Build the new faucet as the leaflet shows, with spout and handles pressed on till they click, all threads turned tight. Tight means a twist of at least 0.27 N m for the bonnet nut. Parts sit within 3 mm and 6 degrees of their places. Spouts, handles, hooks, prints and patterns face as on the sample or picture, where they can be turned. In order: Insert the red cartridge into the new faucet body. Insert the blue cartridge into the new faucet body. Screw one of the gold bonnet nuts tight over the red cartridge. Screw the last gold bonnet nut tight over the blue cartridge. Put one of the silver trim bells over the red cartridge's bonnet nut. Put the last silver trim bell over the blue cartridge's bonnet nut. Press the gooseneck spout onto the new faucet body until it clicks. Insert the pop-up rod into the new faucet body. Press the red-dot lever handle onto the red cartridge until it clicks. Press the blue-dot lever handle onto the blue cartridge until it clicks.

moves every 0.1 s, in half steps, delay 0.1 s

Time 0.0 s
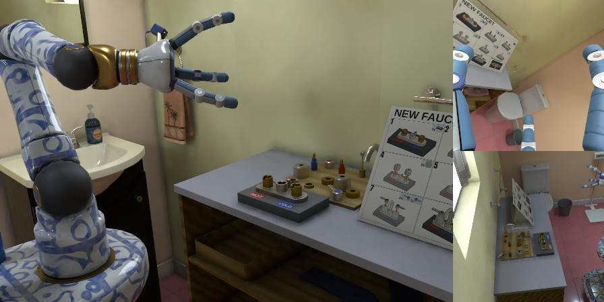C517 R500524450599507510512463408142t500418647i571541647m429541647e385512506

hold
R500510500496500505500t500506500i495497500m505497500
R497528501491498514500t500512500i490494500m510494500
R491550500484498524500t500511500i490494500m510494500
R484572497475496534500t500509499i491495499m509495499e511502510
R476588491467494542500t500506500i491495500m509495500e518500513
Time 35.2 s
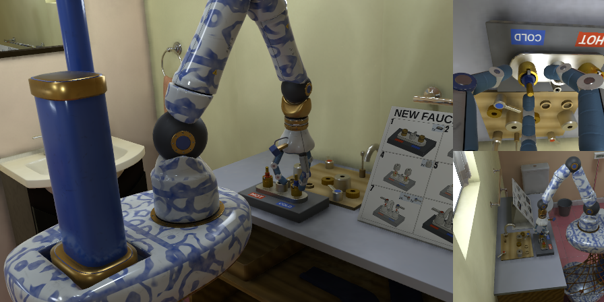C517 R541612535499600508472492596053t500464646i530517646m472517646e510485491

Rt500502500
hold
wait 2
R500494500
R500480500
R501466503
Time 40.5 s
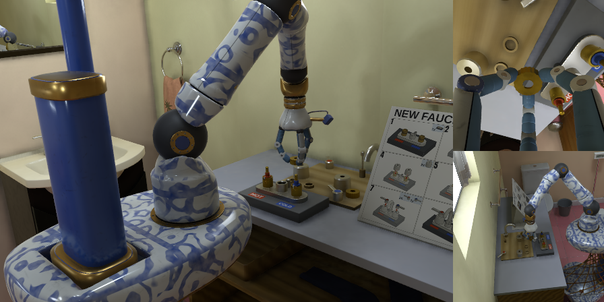C517 R540604560500600501434501425031t500476646i520512646m480512646e525495493

R414476466498436504500e476474462
R431490472499454502500
R455506483499472502500
R474514490499484502500
R490510498
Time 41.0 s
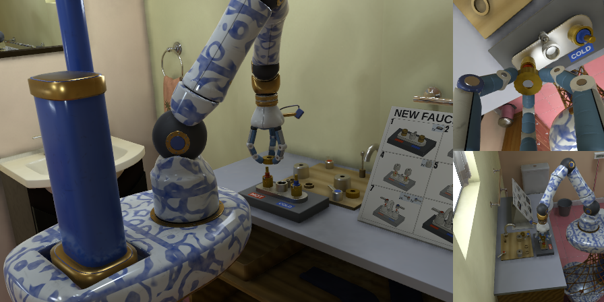C517 R524602554500600500467500405031t500476646i520512646m480512646e520491488

R496504498501498503500t500521490i477485486m524485485
R500500500t500515494i484488491m518488491
hold
R500500500
R497508501504500495500t500516493i483489491
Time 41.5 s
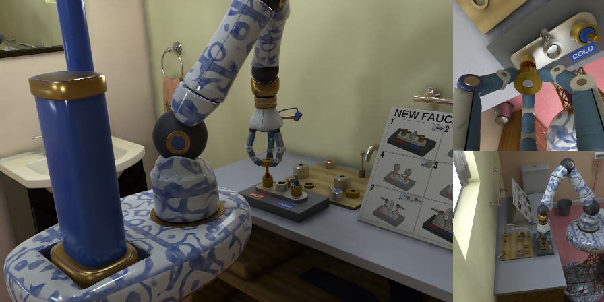C517 R524603554499600500468500405032t500475646i521511646m480512646e521491488

R496516500506500492500
R496522500t500517493i482489491
R499526502t500519491i480487488m521486488
R502526501t500516493i483489491m518488491
R500522500t500517493
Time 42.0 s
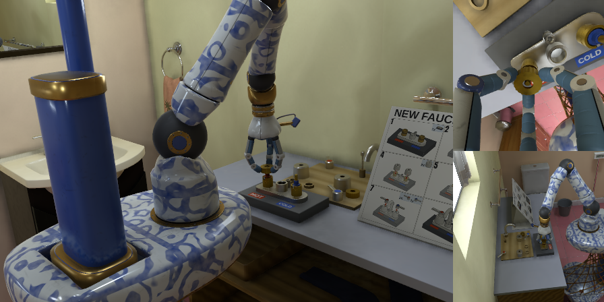C517 R523609554502600503469503405031t500476646i521511646m480512646e522492491

R498516499t500516493
R500514500
R501512498
R501510498t500517493m518488490
Rt500516493
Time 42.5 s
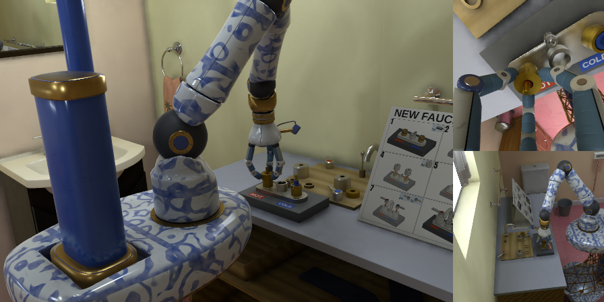C517 R523613554502600503468503405032t500476646i521512646m480512646e523493493

R500500500t500517493i483488491
Rt500518492i482488490m519487490
Rt500517493i483488491m518488491
R500500500503508499500t500519492i480487489m520486489
R500500500503532499500t500516493i483489491m517488491
R500502500500560500500
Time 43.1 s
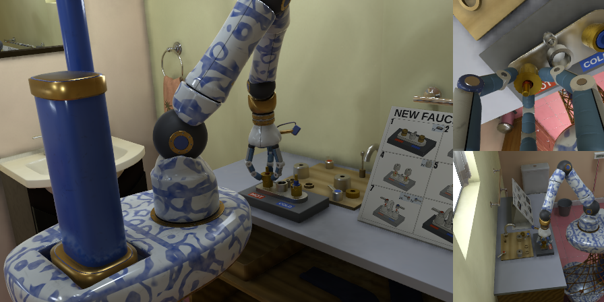C517 R523613553503600504459505409031t500475646i521511646m480512646e522492493

R499502502499586502500
R499502502500604500500t500518492i481488490m519487490
R499502502500612500500t500520491i478486488m521485488
R501502503500612500500t500522489i476485485m524484485
R501502503499614502500t500523489
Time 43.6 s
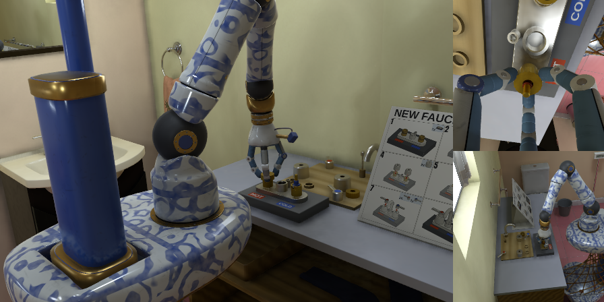C517 R523613554504600500402504480031t500476646i521511646m480512646e514489500

R501502503499614502500
R501500503498614499500
R501500503498614499500
R502502501499612502500
R502502501502612501500
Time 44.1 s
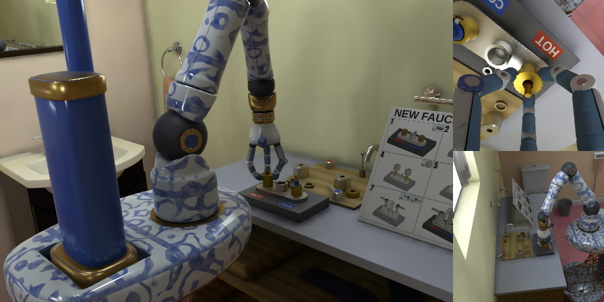C517 R523613554500600496436503577031t500476646i521511646m481512646e508488506

R500502500500612500500t500522489m522483486
R500502500499614502500
R500502500499612502500
R500502500499612502500
R500502500499612502500
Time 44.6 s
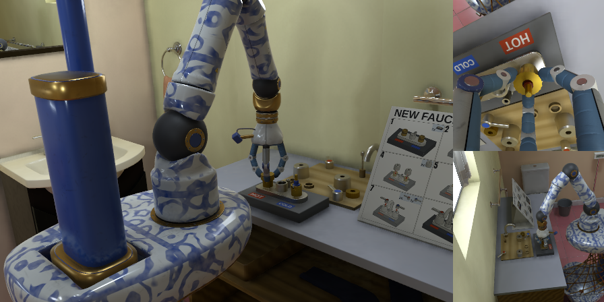C517 R524613554496600497537504593031t500475646i520511645m480511646e504487509

R500502500500610500500
R498502499500614500500
R498502499499612502500
R498502499499612502500
R497502501499612502500
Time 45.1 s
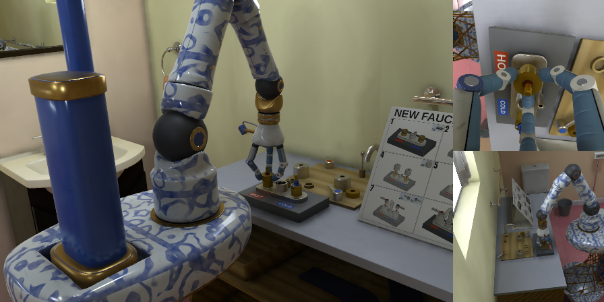C517 R524613553495600502600505502031t500476646i520511645m480511646e498486511

R497502501499612502500
R497502501499612502500
R497502501500612500500
R496502500500614500500
R495502502499612502500
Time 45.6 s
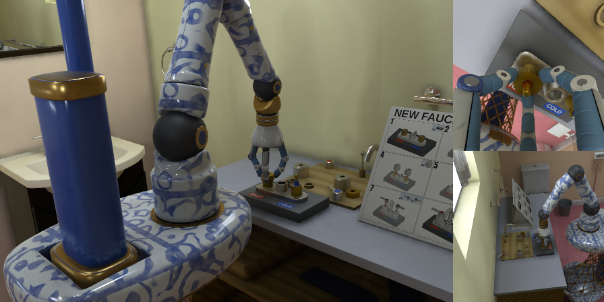C517 R524613553498600505560505420031t500476646i520512645m480511646e492485513

R496504503499614502500i477484486m524484486
R496504503499612502500
R496504503499610502500
R496504505497612501500
R496504505497606501500
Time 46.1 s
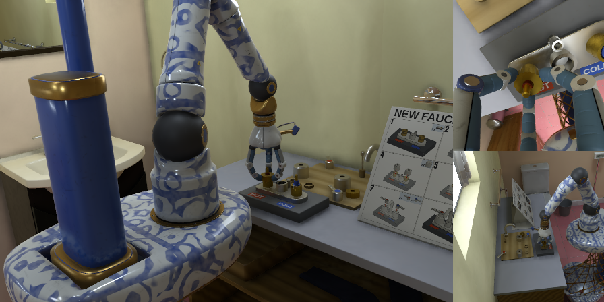C517 R523613553503600503449504414031t500476646i522511645m481512646e483486518

R496504503499582502500e461514530
R496504503499554502500m521483487
R496504503500526500500
R499504502500508500500
hold
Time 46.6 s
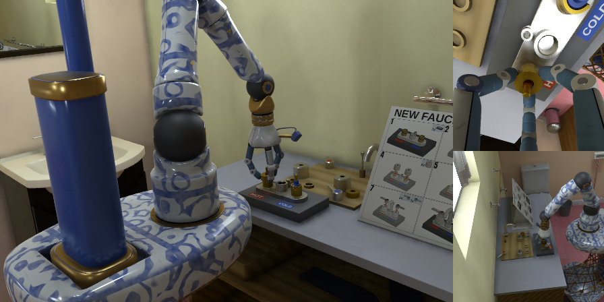C517 R523613553504600502422504437031t500476646i522511645m482512646e477488523

hold
R499502502t500515494i482490492m514488493e492504507
R500498500t500504499i496497499m503497499e489504508
R500496500t500499500i501500500m499500500
R500496500500494500500t500499500i501500500m499500500
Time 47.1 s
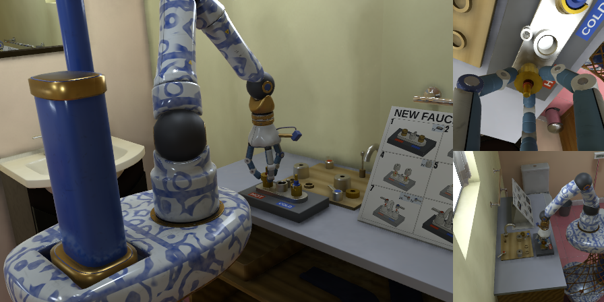C517 R523613553504600502422504437034t500474647i523511646m480513647e476489524

R502492501500472500500t500498499i501501499m499500499
R502488501497446501500t500498499i501501499m499501499
R500490500497418501500t500497499i503501499m497502499
R500496500497396501500t500498500
R500500500498390499500i501501500m496502500
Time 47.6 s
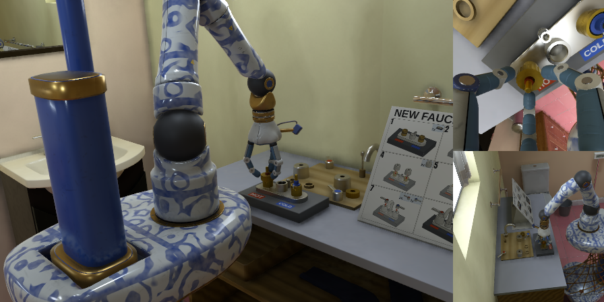C517 R523611554502600501471502404041t500471646i526513645m477515646e480487520

R500500500498388499500t500499501i500501501m496501501
R500498500498388499500t500499501i500502501
R500500500500388500500t500499501
R500500500499388502500t500499500
R500498500499386502500
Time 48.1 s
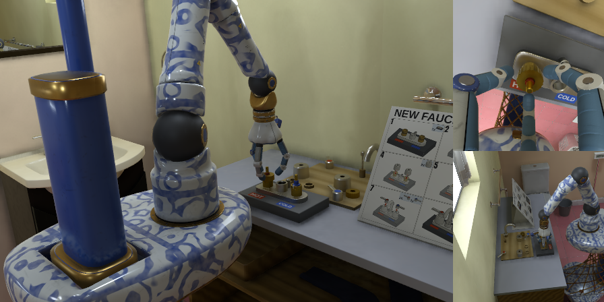C517 R523611554500600500577500436045t500469647i527515646m474516647e487485516

R502498501500388500500
R500500500500388500500
R501500498500388500500
R501500498500386500500
R500500500502388501500
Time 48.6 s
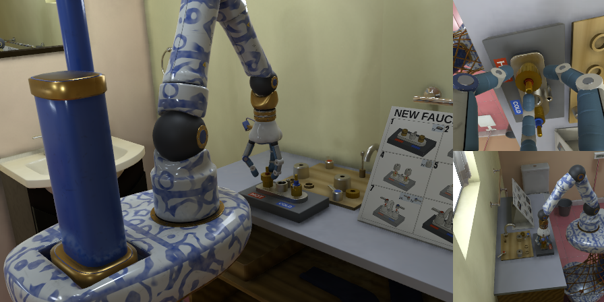C517 R523611554500600500597500526045t500469646i527515646m474516647e492485512

R500500500502386501500
R500500500501388498500
R501500498501388498500
R500500500500388500500
R500500500500386500500
